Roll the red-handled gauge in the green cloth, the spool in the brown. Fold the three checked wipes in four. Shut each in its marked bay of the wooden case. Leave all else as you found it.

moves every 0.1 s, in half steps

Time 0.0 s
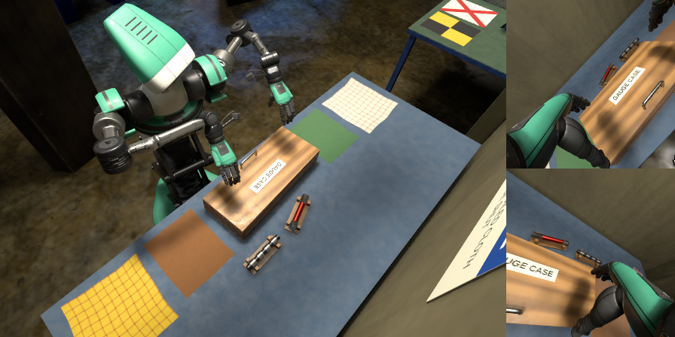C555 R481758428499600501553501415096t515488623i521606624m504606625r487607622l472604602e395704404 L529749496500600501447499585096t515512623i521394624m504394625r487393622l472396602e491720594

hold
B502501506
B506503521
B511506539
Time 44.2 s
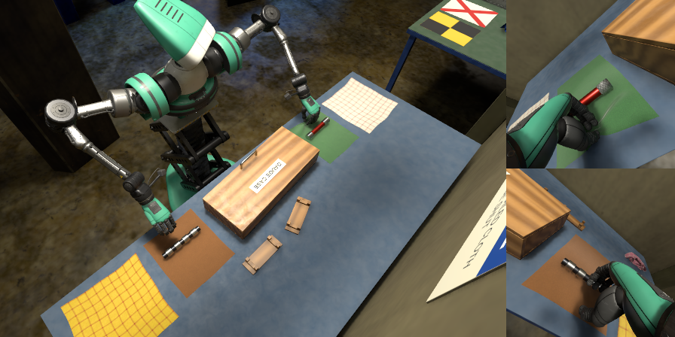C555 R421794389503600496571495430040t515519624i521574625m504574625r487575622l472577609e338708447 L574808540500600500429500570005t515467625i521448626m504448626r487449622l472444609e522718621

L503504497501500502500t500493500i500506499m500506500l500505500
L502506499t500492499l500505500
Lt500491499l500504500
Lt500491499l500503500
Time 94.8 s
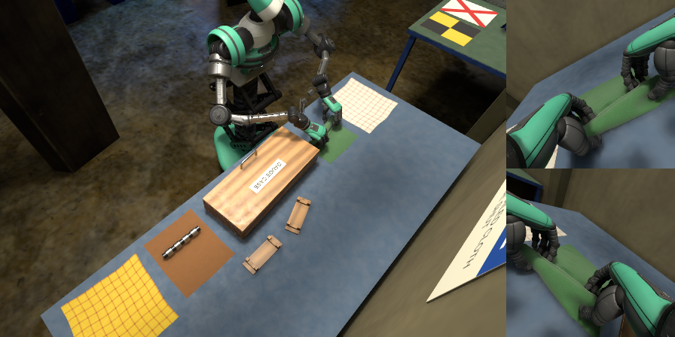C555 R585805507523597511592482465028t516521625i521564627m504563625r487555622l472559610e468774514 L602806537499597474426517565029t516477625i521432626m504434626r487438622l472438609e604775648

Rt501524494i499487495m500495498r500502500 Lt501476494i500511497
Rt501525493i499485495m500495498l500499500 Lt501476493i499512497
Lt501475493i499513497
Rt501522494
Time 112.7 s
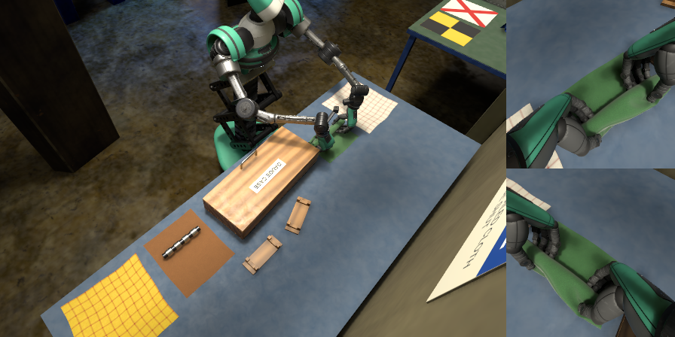C555 R586806505478582553572551452027t518523625i521565626m503564627r487554621l472556609e498763514 L610806529446581522453449572024t516475624i520434626m504439626r487443622l472442609e604762618

Rt499525494i499485496m501488496
Rt499526493
hold
Ri500484495l500499500
Rm501487495
hold
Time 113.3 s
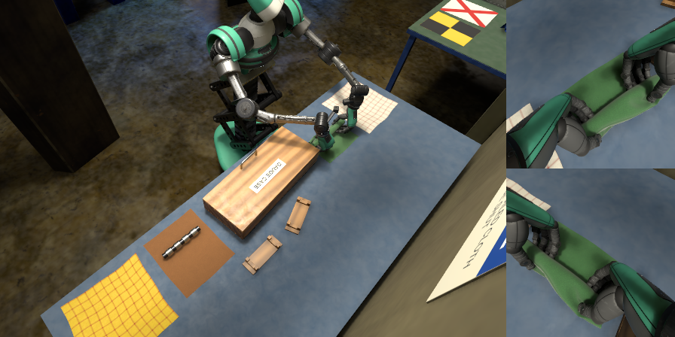C555 R586806505478582553572551452027t518523625i521565627m504564628r487554621l472555609e498763514 L610806529446581522453449572024t516475624i520434626m504439626r487443622l472442609e604762618

hold
R501500502499500498500 L498500501497500497500
R500502503497500497500
R500504503496500495500 L498502501497500497500
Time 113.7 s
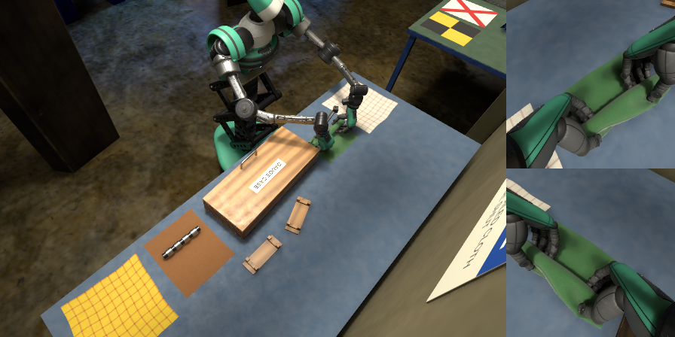C555 R586807505479583552572549452027t518522625i522565627m504563627r487554621l472555609e498763514 L610806529447582521452450572024t516475624i520434626m504439626r487443622l472442609e604762619

R500504503 L500502500496500498500
R500504503499498498500
L500502500499500498500t501480495i500512497
Lt501478494i500513497
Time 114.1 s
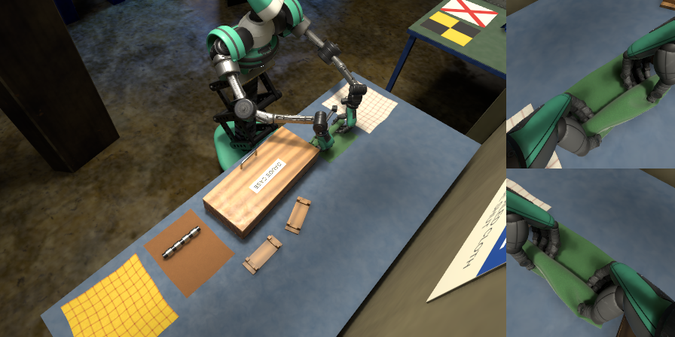C555 R586807505480584551573548451027t518522625i522564626m504563627r487553621l472555609e497763514 L610806529449584520451453573024t516476625i520434626m504439626r487443622l472442609e604763620

Lt501477494
R500500500500500500500 Li500513496m500508497r501502500l500501500
Lt501476493
hold
Lm500508497r500502499
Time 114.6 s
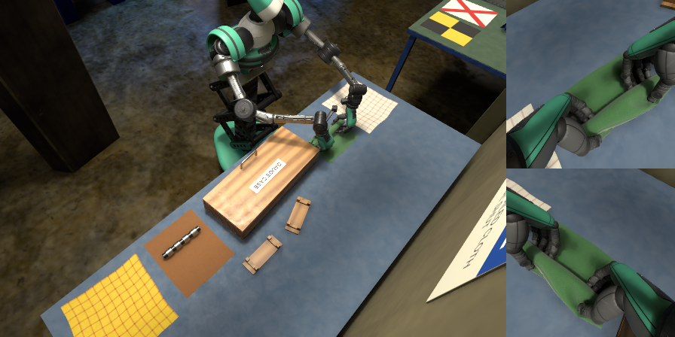C555 R586807505480584551573547451027t518522625i522564626m504563627r487553621l472555609e497763514 L610806529449584520451453573024t515476625i520435626m504440626r488443622l472443609e604763620

hold
Rt499524493i499487496m500491496r500502500l500502500 Lt501478494i500511497m500506497r500500499l500498500
R501502502499500498500t498513497i499497498m500500498r500509501l499510501 L501500502499500498500t500490498i501502499m500497499r500491500l499491501
R501502502497500497500t497499499i499509499m500511498r500520502l499517501 L501498502497500497500t500503500i501492500m500488500r500482500l500483501
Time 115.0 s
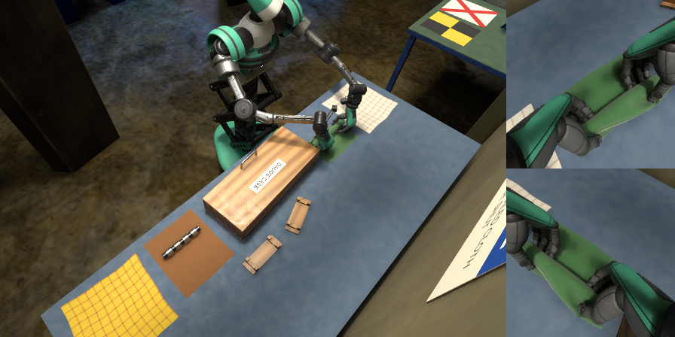C555 R586807505480584550574547451028t518522625i521565626m504563626r487558621l471560610e496764514 L610806529449584519450453573026t515476625i520433626m504438625r487440621l471438610e604763620

R501500502496500495500t497495499i500513499r500522501l500519500 L500498500496500498500t500507500i501489500m500489500r500485500l499483500
R502500499t497493499i500513499m501515499r500516500 L502500499496500498500t499509500i500489500m500488500r500486500l499486499
R500502497497500497500i500507500m500512500r500514500l501509499 L503502497497500497500i500494500m500485500r500483500l501492499
R502504496497500497500t499498500i500501500m500510500r500513500 L503502497496500495500t500503500m500485500r500482500
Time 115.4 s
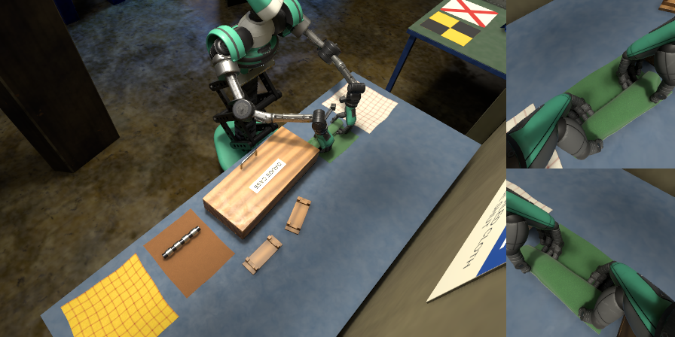C555 R586806506483586548575543450046t515516624i521579625m504577624r488573621l472578609e495764513 L610806530451586517449456574045t515485625i521422626m504427624r488428620l471421610e605764622

R502504496497500497500m500508501r500512501l501503500 L503502497t500500499m500486501r500483501
R500504497497500497500r500511501 L505504496496500498500t500499500i500501500m500489501r500485501
R500504497497500497500r499509501 L505504496496502498500m500491501
Rm500503501 L505504496496502498500r499488501
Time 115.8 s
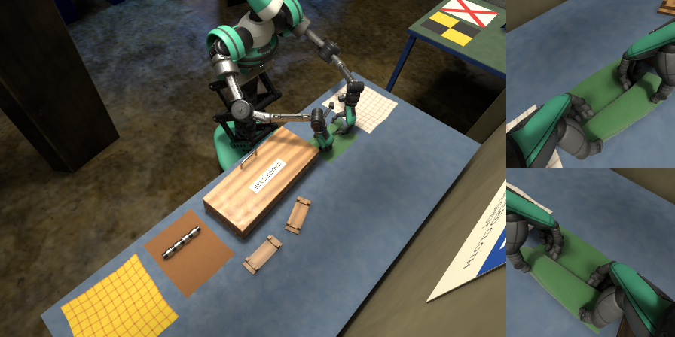C555 R586806505485588546576540449048t515516624i521577625m504581625r488579621l473580609e493765513 L610805529453587515449460576048t515484624i521423626m504420624r488422620l472421610e605764623

R502506496m500501501r499507501 Lm500494502r499489502
R502506496500500500500m500500501 L503506497500500500500
Rm500500501 Lm499496502
Rt501504500i500498500r499498501l500496500 Lm499497502r498490501
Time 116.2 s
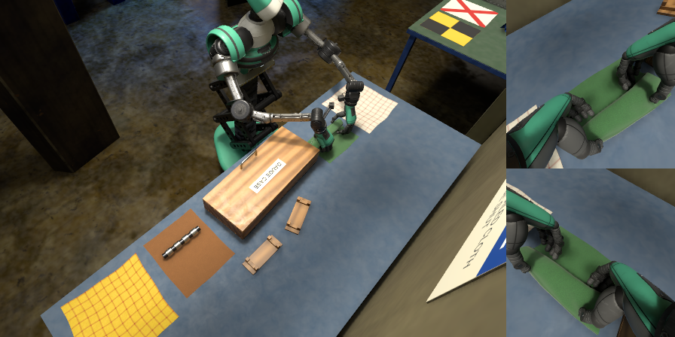C555 R586806505485588545576539448047t514516624i521577625m504580626r488579621l473580609e493765513 L610805529454588514448460576048t515484625i521423626m504419625r488421621l472421610e605764623

R502504496t501508499i500496499m500499499r500495501 L503506497r498490501
R502498496500500500500t501511498i500494499m500498499r500495501 L504504499500500500500m500498501
R500486497499500498500t500508499i500496500r500496500l500498500 L504498499499500498500m500498501r499491501
R500470497496500495500t500503500i500499500r500497500 L504490499497500497500m500499501
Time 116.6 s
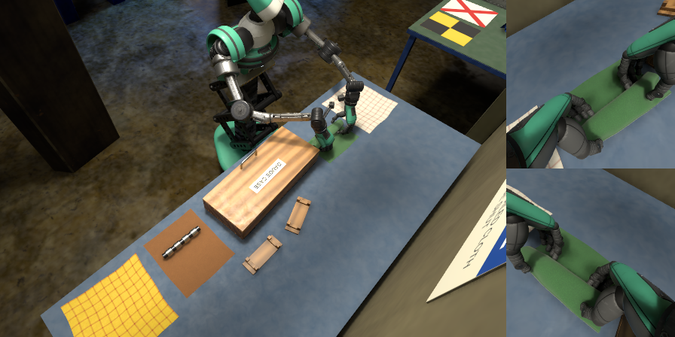C555 R587804505486588545576538448035t515526623i521572625m504579625r488574622l473575609e493765513 L610804529455588514448461576048t515484625i521423626m504418626r487418622l472421610e605764624

R501458494492498493500t499491502i500505501m500499501r500504500l500504500 L503480497496500498500m500501500r499493501
R500450487488496492500 L500472500495500497500m500504499r499498501
R499450480485492491500t500493501 L498470501493500495500r501507500
R496452473482488491500 L497472503495500494500m500503499r501509499
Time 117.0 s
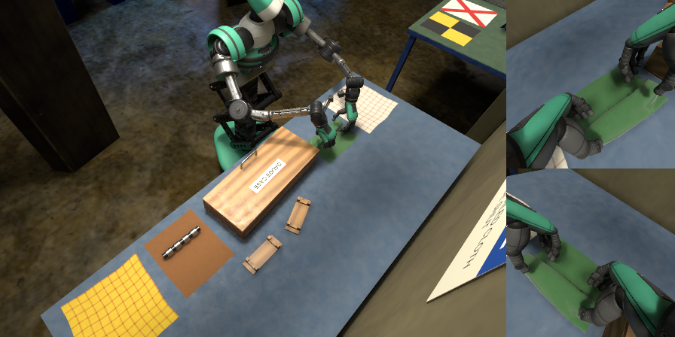C555 R587794501490593536581529448045t515517625i521577625m504578626r488578622l473579609e491762510 L611799529458590510446466577047t515484625i521423626m504422626r487416623l472421610e606763625

R496456467481488492500 L497478503494500492500r501508499
R497456464481486492500 L496482501494498489500
R497458464481486492500 L494486502493498488500
R495458465480486491500 L494486502493498488500
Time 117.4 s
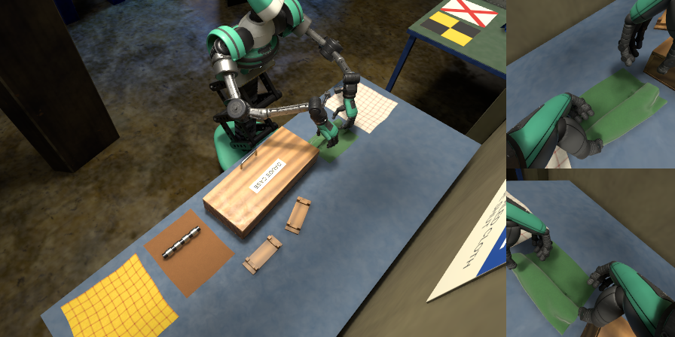C555 R586786493493597522587517453046t515517625i521577625m504578626r488578622l473580609e489759508 L610796529465593506443474578046t515484625i521423626m504423625r487422622l472421610e607763628

R497462464481486492500 L495486504493498488500
R499464460481486492500 L494486502493498488500
R502472455485488494500 L493486503493498488500
R504484451489488496500 L494486505493496488500
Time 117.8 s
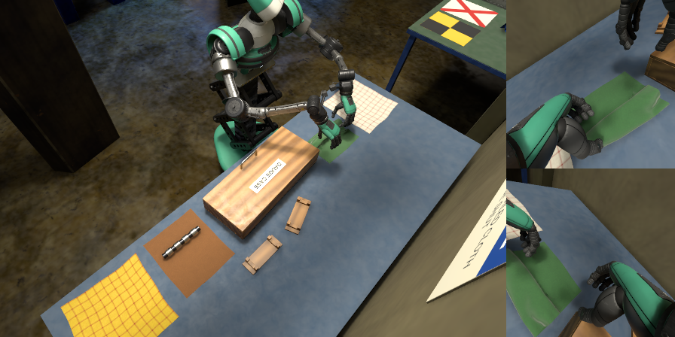C555 R587779484496599510591508460046t515517625i521577625m504578626r488578622l473580609e488755506 L609793529473596500440483578046t515484625i521423626m504423625r487422622l472421610e608764630

R507490448492488496500 L494486505493496488500
R507492448493488495500 L493486503494498489500
R506492447493490495500 L493486503496498488500
R507494445492490496500 L493488503494498487500
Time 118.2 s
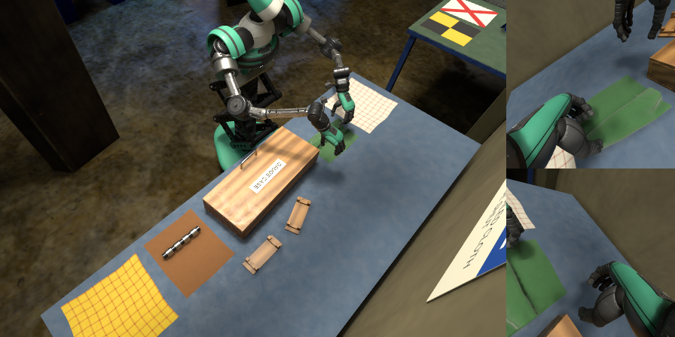C555 R588778473498600505595503468046t515517625i521577625m504578626r488578622l473580609e490752506 L608790530482598496437492577046t515484625i521423626m504423625r487422622l472421610e609764633

R507496448492490496500 L493488503493498488500
R508494455492490496500 L495488504494498489500
R504496466 L497490503497498493500
R502496477496496498500 L497494503496498495500
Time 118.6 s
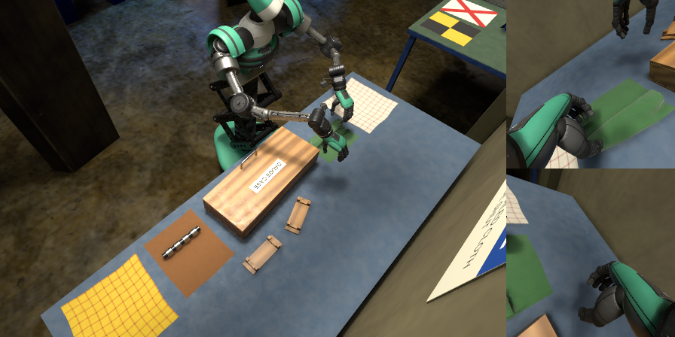C555 R589777464499600501596501473046t515517625i521577625m504578626r488578622l473580609e494749506 L607788530489599492436499577046t515484625i521423626m504423625r487422622l472421610e609764634

R501498486
hold
L500498500
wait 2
Lt505498500i500496500m500499500
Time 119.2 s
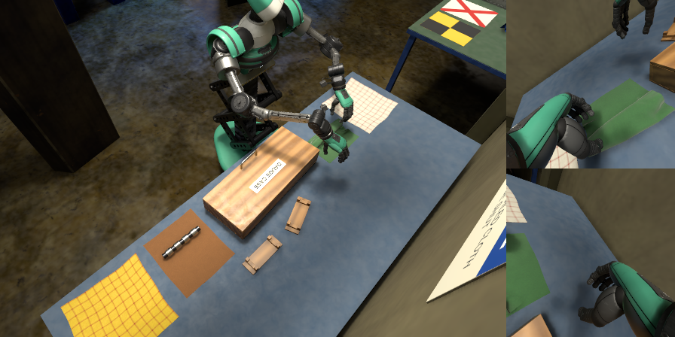C555 R590777463500600500597500474046t515517625i521577625m504578626r488578622l473580609e495748506 L607788530489599491435500576046t515484625i521423626m504423625r487422622l472421610e609764635

Lt528485498i501478498m500487502r500496500l500499500
Lt549462486i503459490m500461500r499483500l497492499
Lt549442469i505445476m500440488r497452491l493480494
Lt523433456i505456475m501441477r496447484l489464482
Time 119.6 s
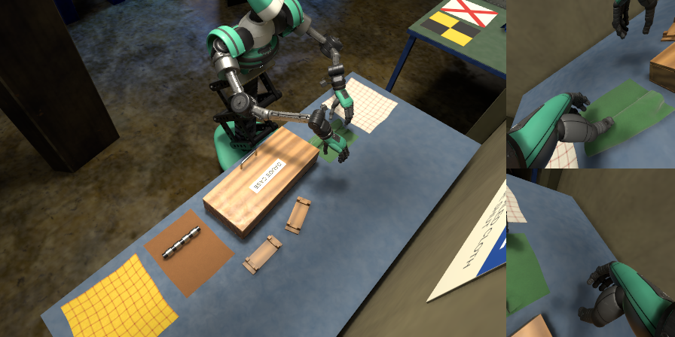C555 R590777463500600500597500474046t515517625i521577625m504578626r488578622l473580609e495748506 L607788530489599491435500576052t562452614i524384617m504386626r486402622l470412608e609764635

Lt496445461i503475482m501462477r496454477l491467479
Lt485467475i501491491
Lt489487491i500496496m500494494r499489489l498491491
Lt492496500l499496496
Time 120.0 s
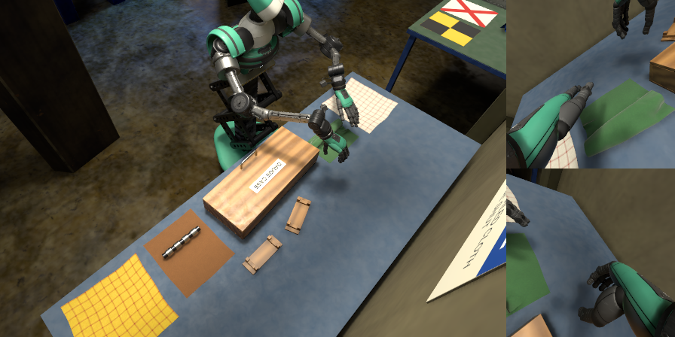C555 R590777463500600500597500474046t515517625i521577625m504578626r488578622l473580609e495748506 L607788530489599491435500576030t560398574i527358598m504348603r482357600l461379588e609764635

L498500501
L497502500500500497500t497499501l500499499
L492506499498498494500t499499499
L486510499494498492500t501500499l500500499
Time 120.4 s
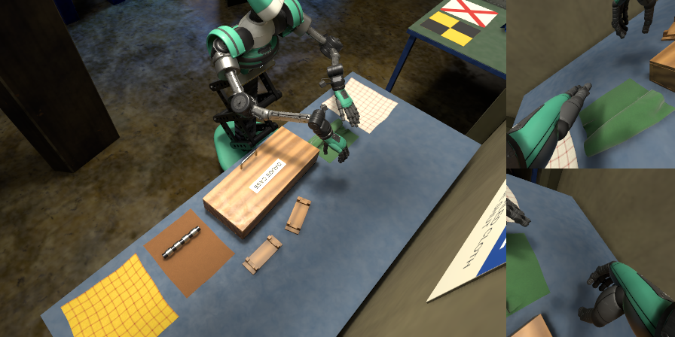C555 R590777463500600500597500474046t515517625i521577625m504578626r488578622l473580609e495748506 L607788530491599490435502576030t556397575i527356597m504346602r482355597l460377585e609765635

L479516499492498491500
L474522500490496488500e495512509
L468526498487496484500t499500500
L465528498486494483500
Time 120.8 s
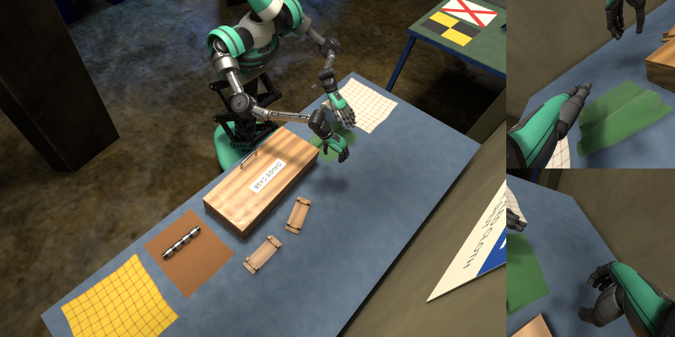C555 R590777463500600500597500474046t515517625i521577625m504578626r488578622l473580609e495748506 L602793530500599483434513574030t556397575i527356597m504346602r482355597l460377585e607768637

L462530497486494483500l500500501
L462530497486494483500
L460530499485494481500
L460530499485494481500
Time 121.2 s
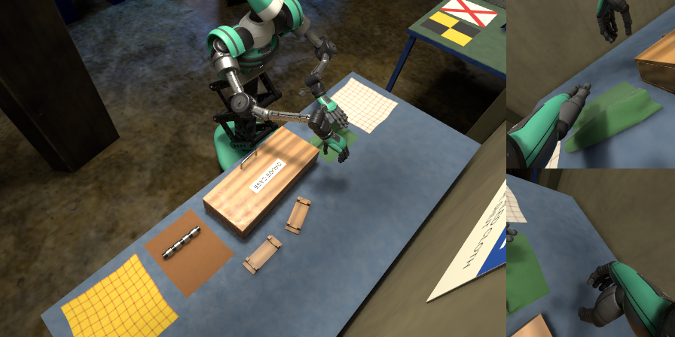C555 R590777463500600500597500474046t515517625i521577625m504578626r488578622l473580609e495748506 L595799529513596473433528569030t555396575i527356597m504346602r482355597l460377585e603774637

L461530496485496481500l500500499
L463532496486496483500l500500499
L462532497486494483500
L462532497485494481500
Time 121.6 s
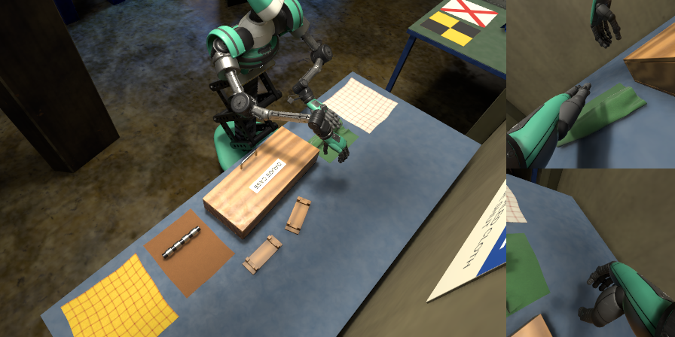C555 R590777463500600500597500474046t515517625i521577625m504578626r488578622l473580609e495748506 L587805528526590465435543563030t555396575i526356597m504346602r482355597l460377585e598780636

L466534496486496483500
L473540499490496488500l500500501e479516494
L483540498494498492500
L492540499
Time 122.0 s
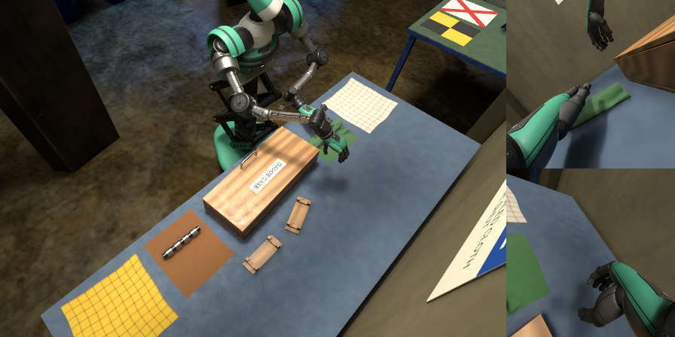C555 R590777463500600500597500474046t515517625i521577625m504578626r488578622l473580609e495748506 L582812527535584459438554557030t555396575i527356597m504346602r482355597l460377585e593783635

L497536500
L500528500l500499499
L501520502
L501512502
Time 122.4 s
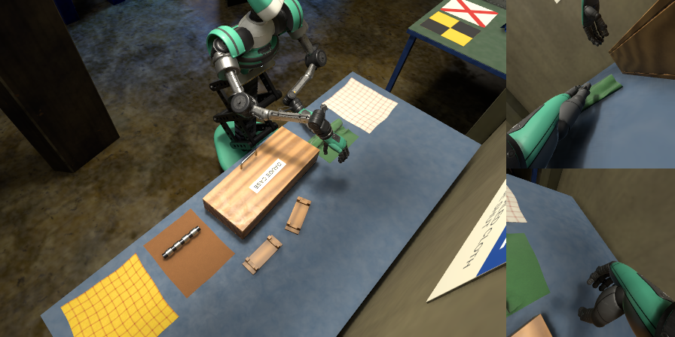C555 R590777463500600500597500474046t515517625i521577625m504578626r488578622l473580609e495748506 L582819527536584458439554557030t555396575i527356597m504346602r482355597l460376585e591785635

L500506500l500499499
L500502500
hold
hold
L502500499
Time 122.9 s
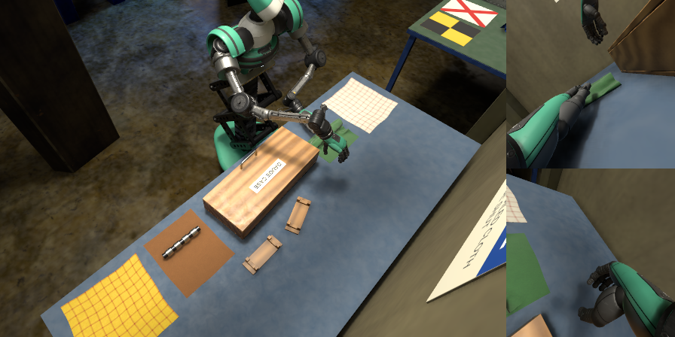C555 R590777463500600500597500474046t515517625i521577625m504578626r488578622l473580609e495748506 L582819527535584458439554557030t555396575i527356597m504346602r482355597l460376584e591785636

L503500497
L508498494
L510498490
L513498487
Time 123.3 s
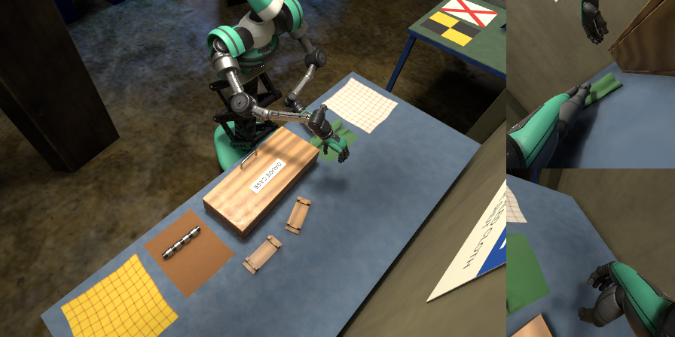C555 R590777463500600500597500474046t515517625i521577625m504578626r488578622l473580609e495748506 L584819525536584459439554557030t555396575i527356597m504346602r482355597l460376584e591785635

L514500486
L514500486
L514500486
L514500486
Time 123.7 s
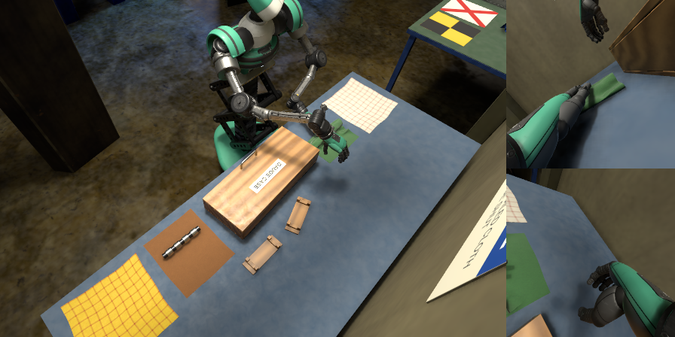C555 R590777463500600500597500474046t515517625i521577625m504578626r488578622l473580609e495748506 L587820522535584459439554557030t555396575i527356597m504346602r482355597l460376584e591784633

L516500485e506492488
L516498485
L516500485
L514500486
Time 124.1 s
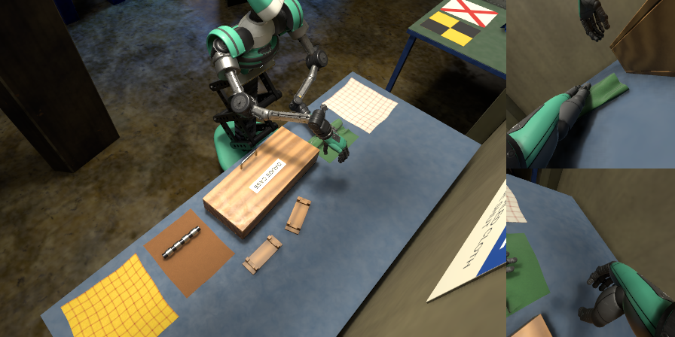C555 R590777463500600500597500474046t515517625i521577625m504578626r488578622l473580609e495748506 L590820519535584458439554557030t555396575i527356597m504346602r482355597l460376584e592783631

L514500486
L514500486
L514500486
L516502485
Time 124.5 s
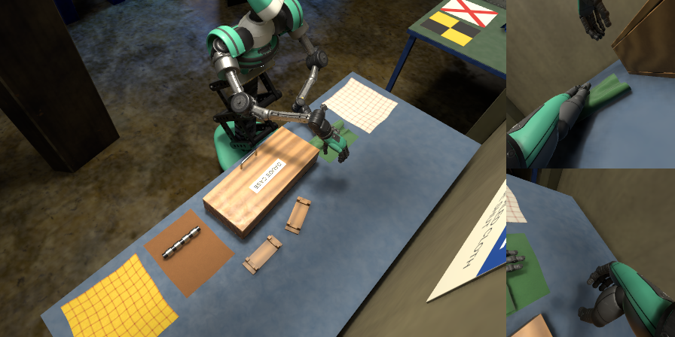C555 R590777463500600500597500474046t515517625i521577625m504578626r488578622l473580609e495748506 L593820516535584458439555557030t555396574i527356597m504346602r482355597l460376584e592782629

L514502486
L514502486
L511502488
L508504491t499500501
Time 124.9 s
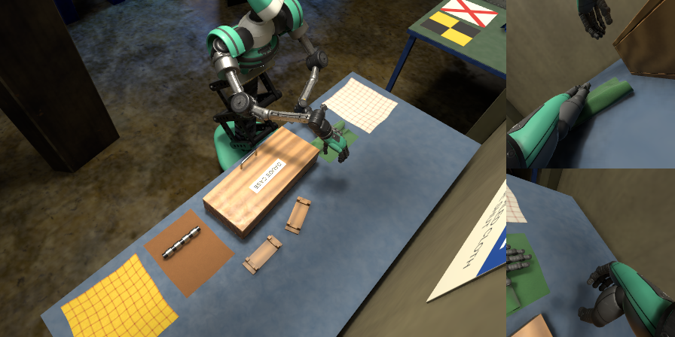C555 R590777463500600500597500474046t515517625i521577625m504578626r488578622l473580609e495748506 L595820513535584458439555557030t555396574i527356597m504346602r482355597l460376584e592782628

L506504495
hold
hold
Lt501501501
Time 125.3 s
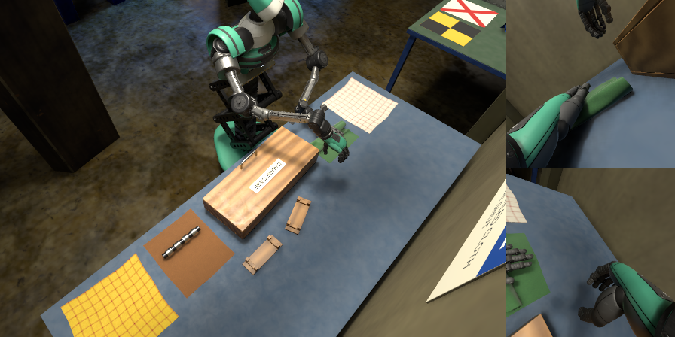C555 R590777463500600500597500474046t515517625i521577625m504578626r488578622l473580609e495748506 L596820513535584458438554557029t554395574i527356597m504346602r482355597l460376584e592782627

hold
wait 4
L497498500500500500500
L498492501498500501500
L498482501495500504500t502502501
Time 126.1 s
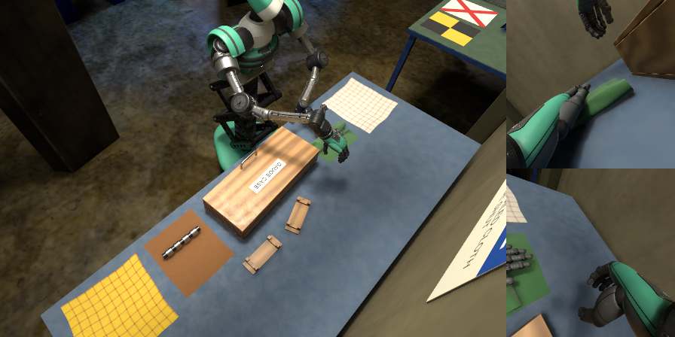C555 R590777463500600500597500474046t515517625i521577625m504578626r488578622l473580609e495748506 L596819513535584458438554557030t554396575i527356597m504346602r482355597l460376584e592782627

L498474504494500505500t502501500e512492506
L490472510494500505500t501500500
L484476518497500505500
L476488524498500504500
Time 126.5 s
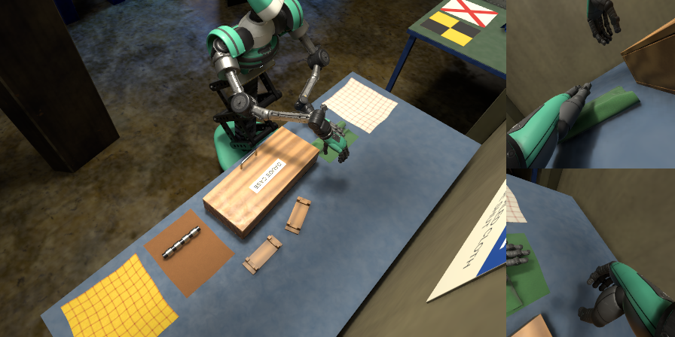C555 R590777463500600500597500474046t515517625i521577625m504578626r488578622l473580609e495748506 L594814515532583455436554555030t556397575i527356597m504346602r482355597l460376584e594781630

L474496529
L471500528
L471502528
L475510526
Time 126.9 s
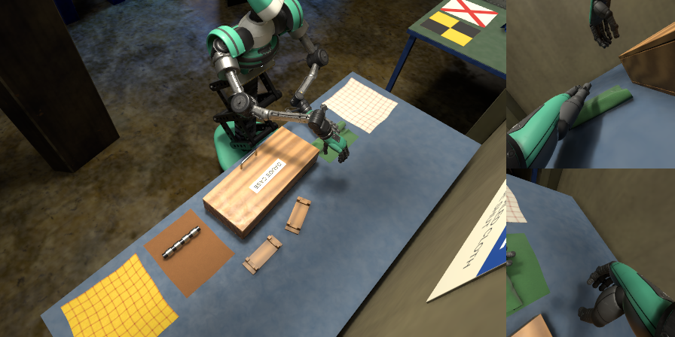C555 R590777463500600500597500474046t515517625i521577625m504578626r488578622l473580609e495748506 L588814520531583454436554554030t556396575i527356597m504346602r482355597l460376584e593783634

L481518521
L489524512e497504505
L495526504e497502500
L498522501
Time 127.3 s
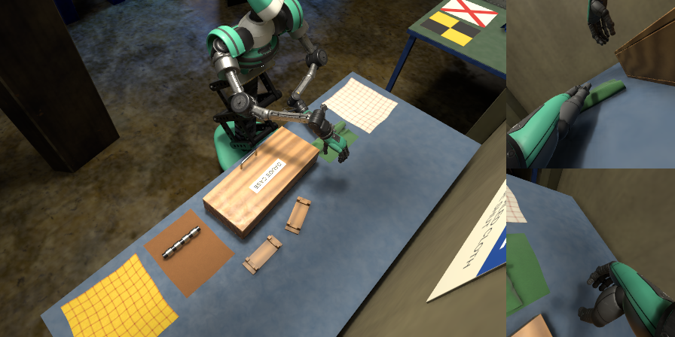C555 R590777463500600500597500474046t515517625i521577625m504578626r488578622l473580609e495748506 L586818523531583454436554554030t556396575i527356597m504346602r482355597l460376584e592784635

L500514500
L500506500
hold
Ll500501501
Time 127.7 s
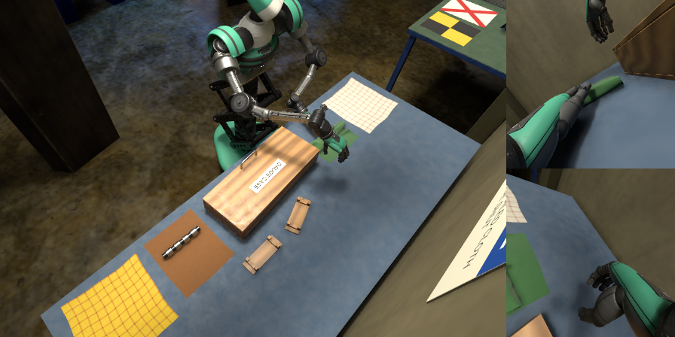C555 R590777463500600500597500474046t515517625i521577625m504578626r488578622l473580609e495748506 L586820523532583454436554554030t556396575i527356597m504346602r482355597l460375583e592785635

Ll500502501
Ll500502502
Ll500504504
L503500497
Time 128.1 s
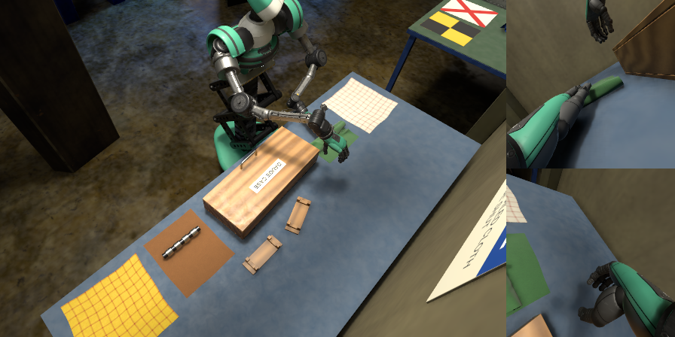C555 R590777463500600500597500474046t515517625i521577625m504578626r488578622l473580609e495748506 L586820523532583454436554554030t556396575i527356597m504346602r482355597l460376583e592785635

L505500493l500504505
L508502491l500503504
L511504488l500504504
L514502489
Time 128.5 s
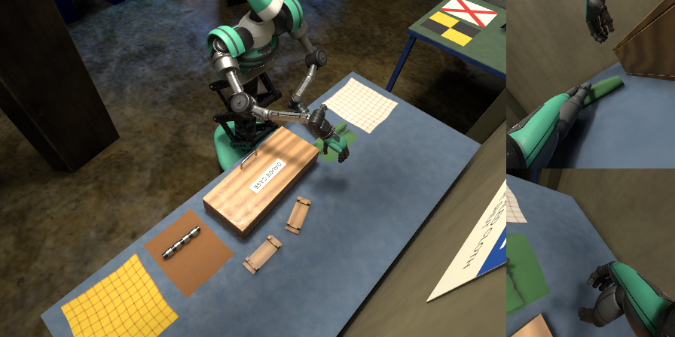C555 R590777463500600500597500474046t515517625i521577625m504578626r488578622l473580609e495748506 L587820521532583454436555554030t556396575i527356597m504346602r482355597l460376584e592784634

L516502485
L517504483
L517504483
L517504483l501506507
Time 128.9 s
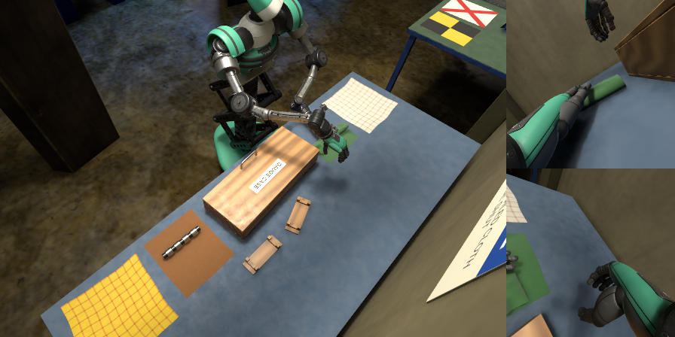C555 R589777463500600500597500474046t515517625i521577625m504578626r488578622l473580609e495748506 L591820518533583454437555554030t556396575i527356597m504346602r482355597l460376583e592784632

L517506483
L517506483
L517506483l499505506e506492488
L517506483
